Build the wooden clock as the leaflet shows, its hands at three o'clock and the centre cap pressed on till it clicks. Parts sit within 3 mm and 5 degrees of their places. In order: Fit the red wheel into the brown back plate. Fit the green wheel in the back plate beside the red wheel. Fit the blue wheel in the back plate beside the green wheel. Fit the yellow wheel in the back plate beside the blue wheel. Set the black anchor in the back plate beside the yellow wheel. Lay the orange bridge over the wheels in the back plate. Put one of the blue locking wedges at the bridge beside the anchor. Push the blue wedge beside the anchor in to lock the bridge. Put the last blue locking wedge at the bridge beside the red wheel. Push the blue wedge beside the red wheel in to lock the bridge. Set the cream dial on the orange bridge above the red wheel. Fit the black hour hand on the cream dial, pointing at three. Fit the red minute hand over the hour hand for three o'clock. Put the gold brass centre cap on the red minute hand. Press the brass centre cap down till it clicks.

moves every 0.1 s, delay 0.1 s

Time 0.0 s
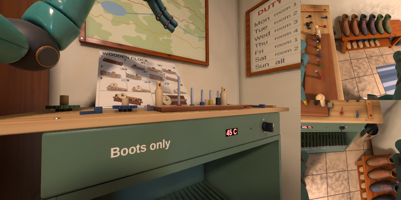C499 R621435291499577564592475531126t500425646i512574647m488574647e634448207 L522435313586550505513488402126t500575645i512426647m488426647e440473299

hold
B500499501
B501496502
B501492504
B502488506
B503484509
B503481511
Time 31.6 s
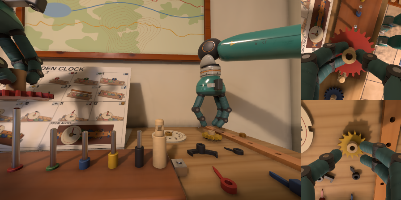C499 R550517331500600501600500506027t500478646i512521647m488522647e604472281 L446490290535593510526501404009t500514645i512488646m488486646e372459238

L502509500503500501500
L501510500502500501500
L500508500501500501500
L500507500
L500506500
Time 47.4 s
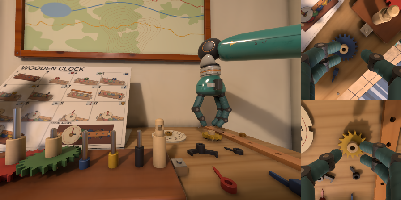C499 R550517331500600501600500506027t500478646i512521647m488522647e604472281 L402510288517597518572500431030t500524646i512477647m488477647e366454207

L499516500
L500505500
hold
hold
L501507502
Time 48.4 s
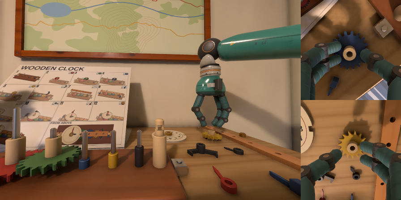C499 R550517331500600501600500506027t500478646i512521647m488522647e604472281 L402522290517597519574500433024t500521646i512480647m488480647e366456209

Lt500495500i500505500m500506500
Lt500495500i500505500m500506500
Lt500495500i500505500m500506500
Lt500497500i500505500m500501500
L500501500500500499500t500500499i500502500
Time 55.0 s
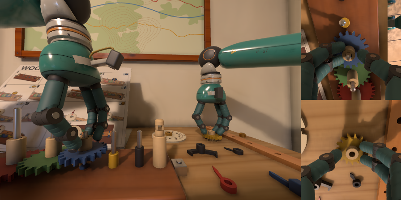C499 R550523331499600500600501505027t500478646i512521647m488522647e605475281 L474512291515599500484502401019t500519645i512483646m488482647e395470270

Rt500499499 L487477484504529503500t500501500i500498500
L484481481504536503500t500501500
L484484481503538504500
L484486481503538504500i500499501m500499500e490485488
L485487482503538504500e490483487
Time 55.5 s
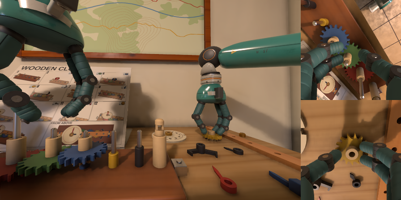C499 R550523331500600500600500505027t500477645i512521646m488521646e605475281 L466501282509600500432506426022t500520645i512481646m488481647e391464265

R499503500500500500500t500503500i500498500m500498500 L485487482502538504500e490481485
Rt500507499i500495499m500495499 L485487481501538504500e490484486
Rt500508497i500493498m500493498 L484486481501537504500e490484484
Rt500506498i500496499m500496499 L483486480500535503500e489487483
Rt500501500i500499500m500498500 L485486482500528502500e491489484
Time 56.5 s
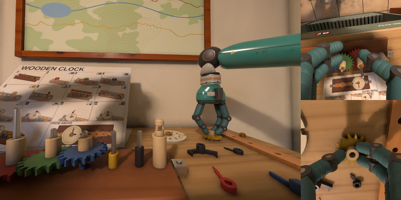C499 R550523331500600500600500505016t500483643i512516645m488516645e605476281 L453490266500600500401500513023t500520645i512480647m488480647e383454253

Rt500497501i500504501
hold
Rt500497501 Lt500503502i500498501m500497501
Rm500503501 Lt500516505i500485504m500484504
Lt500536505i500468504m500468504
Lt500544500i500455500m500455500
Lt500538496i500463497m500464497
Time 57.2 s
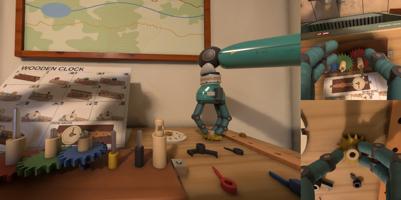C499 R550523331500600500600500505021t500480644i512518645m488518645e605476281 L453490266500600500401500512068t500544651i512459652m488459652e383454254

Lt500522495i500475495m500475495
Lt500511496
hold
hold
R500501499t500499501m500502501
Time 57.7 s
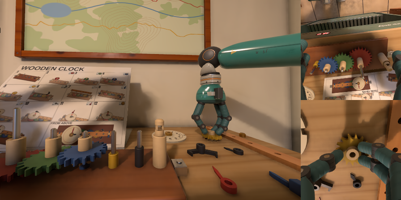C499 R550523331500600500600500505021t500480644i512518645m488518645e605476281 L453490266500600500401500512126t500574646i512427647m488427647e383454254

R500500499
hold
Rt500502500i500497500m500498500
Rt500505499i500494500m500495500
R500498500500501500500t500508498i500493499m500493499
R498488499500502500500t500505498i500496499m500496499
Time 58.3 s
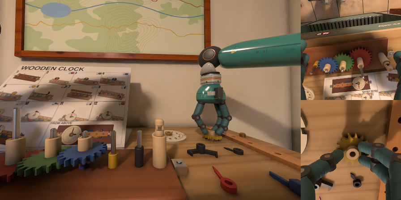C499 R550523331500600500600500505017t500482644i512516646m488517646e605475281 L453490266500600500401500512126t500575645i512427647m488426647e383454253

R493477496500505500500t500504499i500496499m500496499
R478473487500512500500t500503499
R462474479500519500500t500503499i500497499m500497499e483481508
R453476474500524500500t500497503i500501502m500501502e478476509
R450478472499528500500t500499503i500499502m500499502e474479510
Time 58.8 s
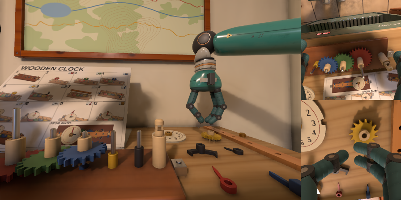C499 R538511324500600500599500483006t500488642i512511645m488512644e598466284 L453490266500600500401500512126t500575645i512427647m488426647e383454253

R450480471499531501500e470483511
R450481471500532501500t500503501i500496501m500496501
R456482475500529500500t500505500i500495500m500495500
R475490485499517500500t500505500i500495500m500495500
Rt500505500i500495500m500494500
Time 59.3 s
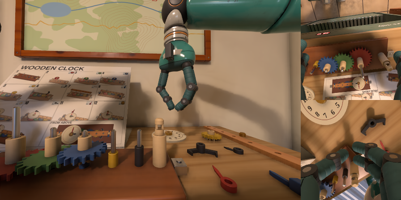C499 R515501310500600500579500438004t500489646i512509647m488510647e584459288 L453490266500600500401500512126t500575645i512427647m488426647e383454254

Rt500502499i500498499m500498499
Rt500505498i500495498m500496498
Rt500508496i500493497m500494497
Rt500508497m500494498 L499500500
R505502503500498500500t500505498i500497499m500497499 L500500500
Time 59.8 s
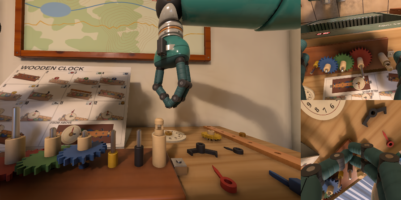C499 R513500309500600500576500435000t500495644i512503646m488504645e583458288 L453490266500600500401500512126t500575645i512427647m488426647e383454254

R514505508500494500500t500495500i500506500m500505500
R525510514500487500500t500485501i500515501m500515501
R535514521500479500500t500483501i500517501m500517501
R542516525500473500500t500487501
R545517526500469500500
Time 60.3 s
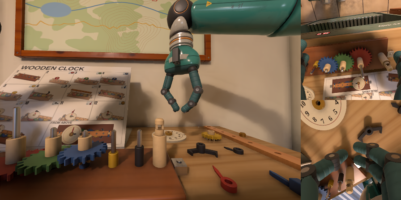C499 R525505316500600499589500455018t500481645i512517647m488517646e593464286 L453490266500600500401500512126t500575645i512427647m488426647e383454254

R546517526501468499500
R544517526501471499500
R536516521500478500500
R526516515500487500500
R515512508501494500500
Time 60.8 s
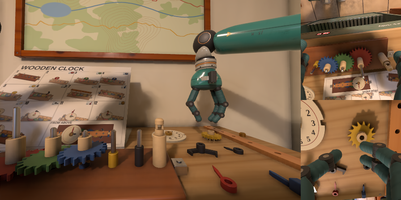C499 R547514329499600499600501502026t500478645i512521647m488521647e604469281 L453490266500600500401500512126t500575645i512427647m488426647e383454254

R505506503
hold
R499500500
hold
R499505500499500499500
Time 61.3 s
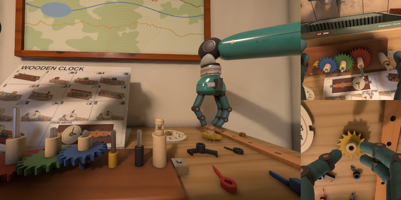C499 R550516331499600500600501505026t500478645i512521647m488521647e605470281 L453490266500600500401500512126t500575645i512427647m488426647e383454254

R498513499
R498517499
R500515499
R500509500500499500500
R500504500
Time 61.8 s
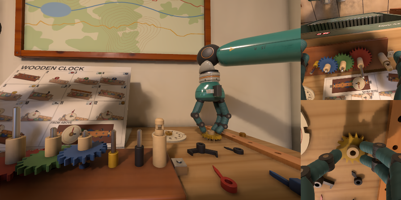C499 R549523330500600499600500505026t500478645i512521647m488521647e604473281 L453490266500600500401500512126t500575645i512427647m488426647e383454254

R500503500500500500500
Ri500501500
hold
R500502500
R500500500
R500499500t500505500i500496500m500496500
hold
Rt500499500i500496500m500495500
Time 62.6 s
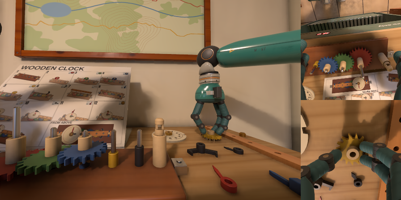C499 R549523330501600499600499505023t500479645i512520646m488520646e604473281 L453490266500600499401500512126t500575645i512427647m488426647e383454254

R500499500t500497500i500496500m500496500
Ri500496500m500496500
Ri500496500m500495500
Ri500496500
Ri500496500m500495500
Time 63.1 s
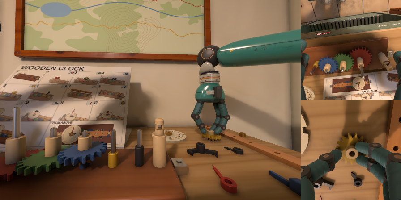C499 R549522330500600499600500505019t500478646i512514646m488513646e604473281 L453490266500600500401500512126t500575645i512427647m488426647e383454254

Ri500496500m500495500
Ri500496500m500495500
Ri500495500m500495500
Ri500495500m500495500
Ri500495500
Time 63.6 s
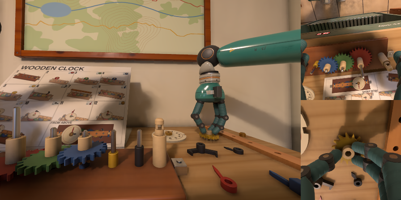C499 R549522330500600499600500505013t500478646i512508647m488507647e604473281 L453490266500600500401500512126t500575645i512427647m488426647e383454254

Rt500504499i500499499m500498499
Rt500509497i500497497m500496497
Rt500513496i500495497m500494497
Rt500511496i500494497m500494497
Rt500510497i500493497m500493497
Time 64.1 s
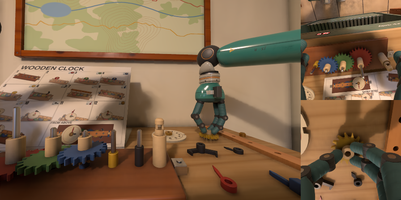C499 R549522330500600499600500505009t500480645i512507646m488505646e604473281 L453490266500600500401500512126t500575645i512427647m488426647e383454254

Rt500509497i500492497
hold
hold
hold
R499494499500501500500
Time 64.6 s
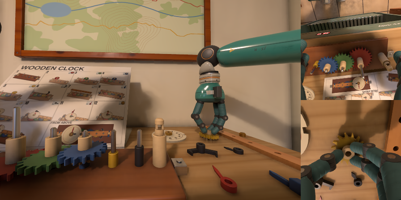C499 R549522330500600499600500505008t500480645i512507646m488505646e604473281 L453490266500600500401500512126t500575645i512427647m488426647e383454254

R496482498500503500500
R486474492500508500500
R470473483500515500500
R457475476500522500500
R451477472500527500500
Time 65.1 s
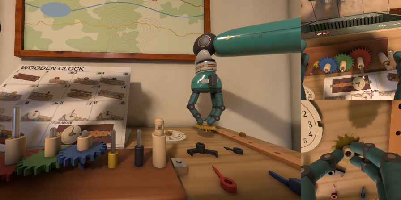C499 R540512325500600500599500489008t500480645i512507646m488505646e598467284 L453490266500600500401500512126t500575645i512427647m488426647e383454254

R449479471500530500500e471482510
R450480471500531500500e469472507
R450480471500532500500e466470505
R450481471500533501500e463476505
R449480471500533501500
